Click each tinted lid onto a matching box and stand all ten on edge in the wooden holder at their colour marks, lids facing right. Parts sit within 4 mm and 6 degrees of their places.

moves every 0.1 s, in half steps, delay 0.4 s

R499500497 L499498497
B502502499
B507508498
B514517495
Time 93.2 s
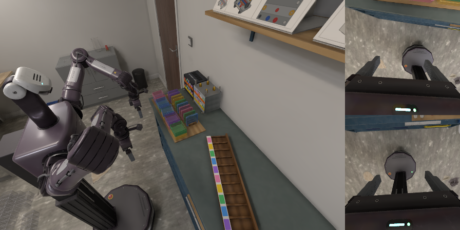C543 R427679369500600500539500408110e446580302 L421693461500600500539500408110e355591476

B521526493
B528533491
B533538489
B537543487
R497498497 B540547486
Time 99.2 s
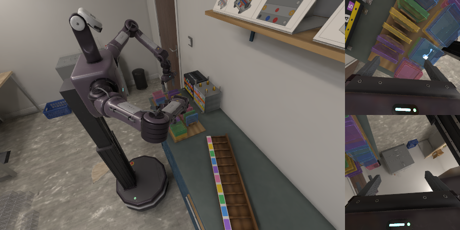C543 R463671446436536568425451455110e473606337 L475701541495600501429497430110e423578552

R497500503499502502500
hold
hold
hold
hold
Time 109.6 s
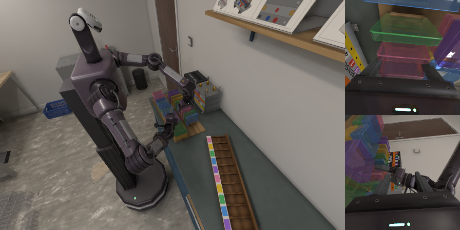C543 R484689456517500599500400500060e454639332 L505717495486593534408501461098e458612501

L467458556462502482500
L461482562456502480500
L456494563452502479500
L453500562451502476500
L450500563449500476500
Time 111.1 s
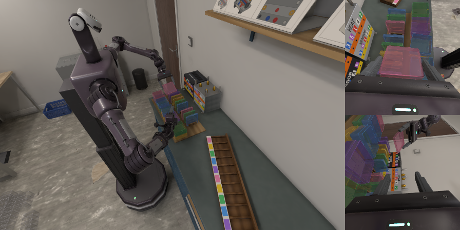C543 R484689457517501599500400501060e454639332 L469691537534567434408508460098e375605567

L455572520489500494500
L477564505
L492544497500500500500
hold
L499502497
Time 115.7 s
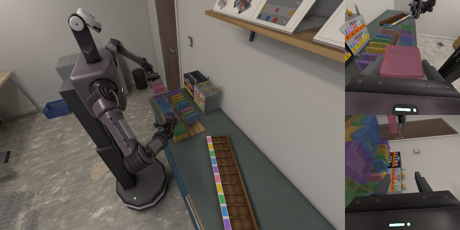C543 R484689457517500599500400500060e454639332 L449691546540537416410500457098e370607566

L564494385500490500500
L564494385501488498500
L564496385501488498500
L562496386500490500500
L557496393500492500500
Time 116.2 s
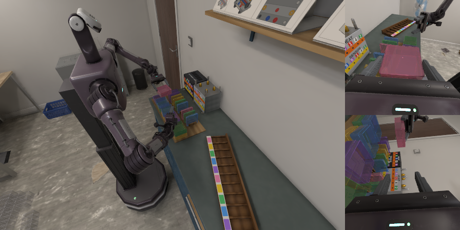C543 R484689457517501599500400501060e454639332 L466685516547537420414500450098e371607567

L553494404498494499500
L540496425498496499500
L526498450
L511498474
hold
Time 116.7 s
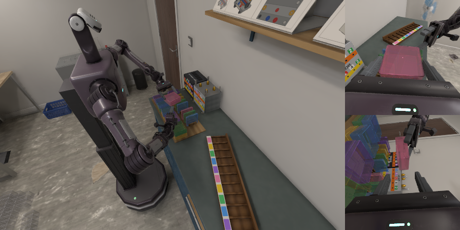C543 R484689457517500599500400500060e454639332 L484684485553537424418500443098e389612567

hold
hold
hold
hold
L498500499
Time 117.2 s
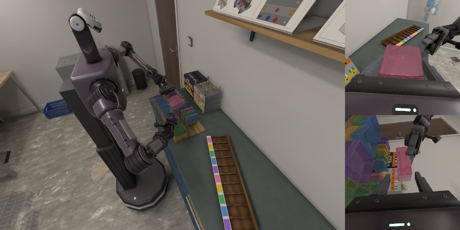C543 R484689457517500599500400500060e454639332 L487684480554537424419500442098e395614566

L498502499
hold
hold
hold
R501498520
R507498541498500499500
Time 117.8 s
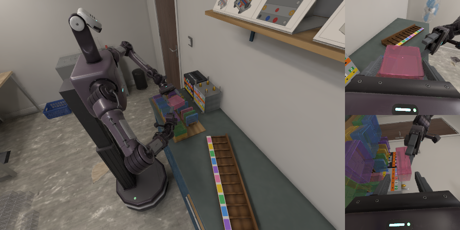C543 R484689457517500599500400500060e454639332 L487685480554537424418500442098e395615566

R510496550497500501500
R507496545497500501477
R503498527
hold
hold
hold
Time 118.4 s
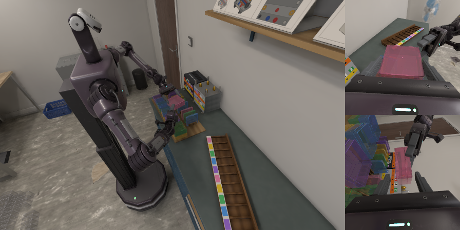C543 R486689467517502599500400502060e457643337 L487685481554537424419500442098e395615566

R499500497
L498496499500500500512
hold
R498502499498500499506
hold
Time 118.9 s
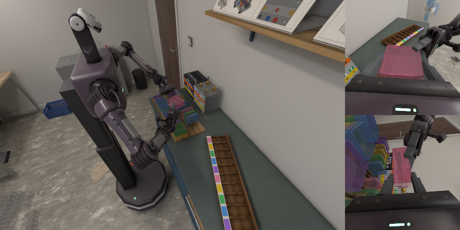C543 R486689468517502599500400502041e457644338 L487685480554537424419500442098e395615566

hold
hold
R499496496 L498498499
R508492484e504488495 L498490499
R520486469501502503500e503480486 L498478499
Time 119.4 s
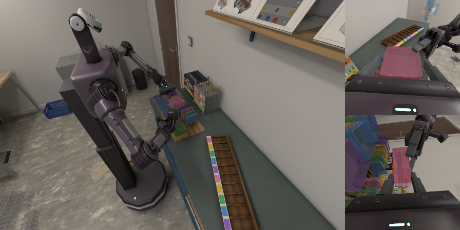C543 R486689468517503599500400503041e458644338 L487684480554537424419500442110e395614566

R535482455507510511500 L501470503506500502500
R545480446512520519500 L506470506513500507500
R551480446517532529500 L514486514523502513500
R553484453519538536500 L520508520530504517500
R552486461520540539500 L522520523535506521500
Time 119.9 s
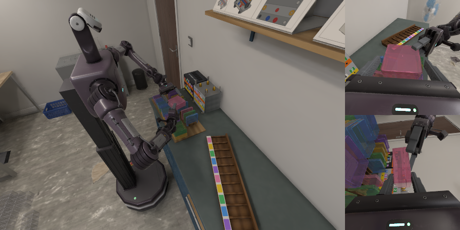C543 R490687463518502598502400502041e457640335 L487682481554538425419500442110e393613567

R551488463522542540500 L519526524537506522500e564472489
R548490466522542540500 L515526522539504520500
R546490467522542540500 L512526521539504520500
R544492467522542540500e492512510 L510524520539504522500
R541496468519542541500e498512512 L508522520539504522500
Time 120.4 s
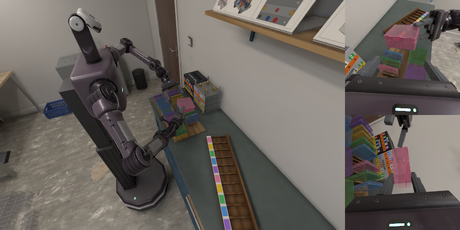C543 R504683450549497587530407480041e450642331 L492682486544563436416502445110e403606565

R540496470519542541500 L510522520539506520500
R538498471520540539500 L508524520538506520500
R538496471520540539500 L508522520537504522500
R539498469520542539500 L507522522539504522500
R538500471522542540500 L507522522539504520500
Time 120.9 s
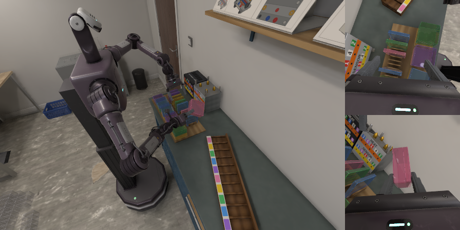C543 R517681441579508561548430447041e447646332 L495689492526589463413505450110e422599557

R536500470522540540500 L507524522539504520500
R539500469519540541500 L507524522538504520500
R540504470519540541500 L505526521537506522500
R542506472520540539500 L504528518538506520500e559518394
R542508472520540539500e477562564 L505528517534504518500e548526394
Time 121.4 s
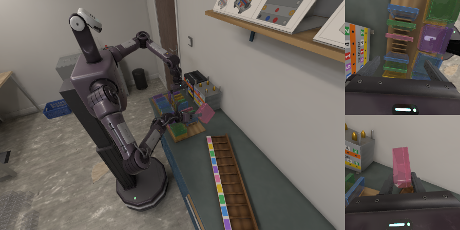C543 R529681433590531531541463417041e448651337 L498696498506600497410504456110e443595539

R542516472519538536500e471578587 L502530513527502514500
R538526477515532531500 L499532510522502510500
R529526489510520520500 L499526508
R520526499505512510500 L496524505504502501500
R510514501
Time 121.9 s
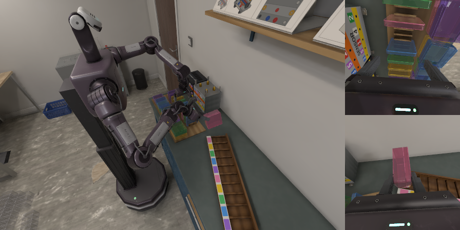C543 R541684425579561507514492401041e445663351 L501704503487594531408500461110e456600513

R502502501 L496502501
hold
hold
hold
hold
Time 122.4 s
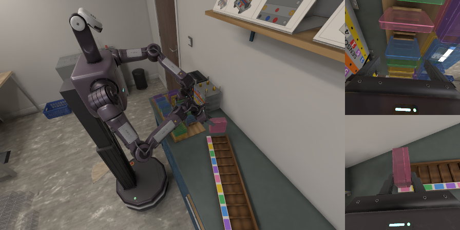C543 R548690423570571500500500400041e444668360 L501710504484591538408500462110e458605507

R499496502 L497500503
L494498504
R497496501
hold
hold
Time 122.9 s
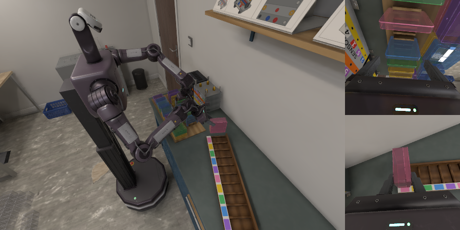C543 R548690423570571500500500400041e445668360 L501710504485591538408500462110e458605507

hold
L497514501498498499500
L497532501
L496550501
L497558501
L496552501
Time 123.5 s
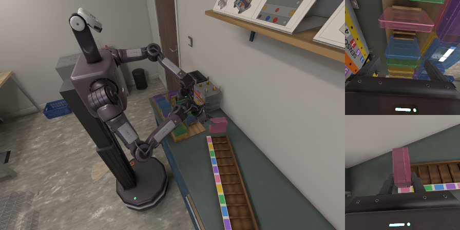C543 R548690423570571500500500400041e445668361 L501710505485591538408500462110e458606508

L496536501498500499479
L498518499
hold
L495498502
hold
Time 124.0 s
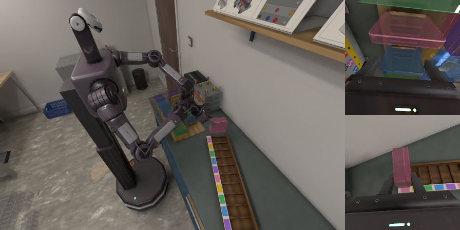C543 R548690423570571500500500400041e445668361 L501724505484592537408500461110e457616503

hold
R499500502 L497494501
R506510500 L497476501
R511522498501500498500 L496452501
R511538498 L495422502
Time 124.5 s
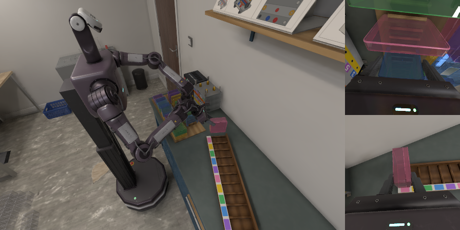C543 R548690423571571500500500400041e445668360 L501725505484592536408500461098e457617503

R509552499 L492398504498500499500e497424533
R504558501 L485388505487500493500
R502558501 L475394510476500489500e457406602
R499548502 L457426521465502485500e431430628
R501534503 L439462527455502482500e403468646
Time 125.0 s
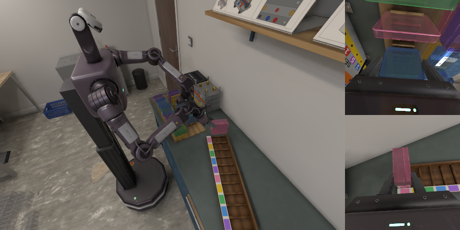C543 R551697422571571500500500400041e445668361 L501712505485592536408500461098e457604510

R503522503 L433484527450502478500e377496647
R508514503 L434494525451502476500
R506512500 L436500524449502476500
R503516499 L437500522447502475500
R499516497 L435500521446502474500
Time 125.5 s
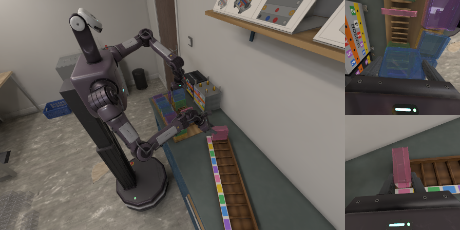C543 R552711422571570500501500400041e445668362 L491692509499600508407502462098e434588547

R497514497 L432498524444502473500
R496514499 L430502528442502473500
R498508499 L428514529444502473500
L432528531447502475500
R501500498 L446550525455502478500
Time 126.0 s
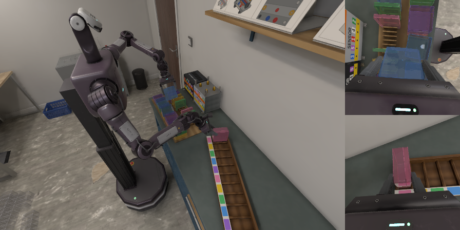C543 R554715422571570500500500400041e445668364 L473692515521589459407505463098e389600568

Re503500503 L463566514466502483500e529526502
L480562503482502491500
L490550499
L497524497
hold
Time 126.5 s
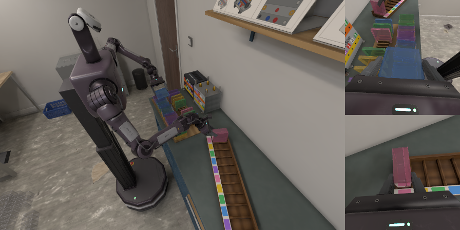C543 R553717423571570500500500400041e446668364 L456701524537553423408508462098e375608567

hold
hold
hold
hold
L499498496
